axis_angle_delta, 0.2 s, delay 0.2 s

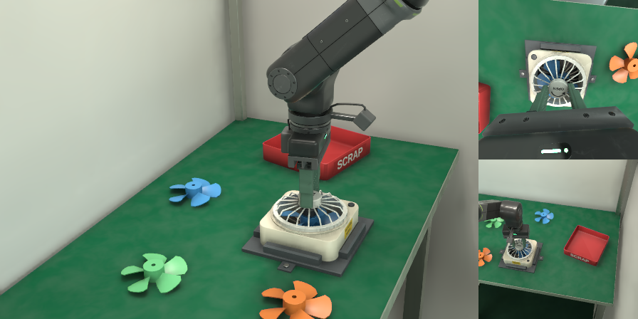R 529 -77 86, 0 0 -100, -18 98 0, 39. Camera 189 752 584, 45 -78 -43, -88 -47 -5

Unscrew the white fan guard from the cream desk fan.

position: 0.0 0.0 0.0; rotation: 0.00 0.01 1.00 6.0; gripper: 0.0
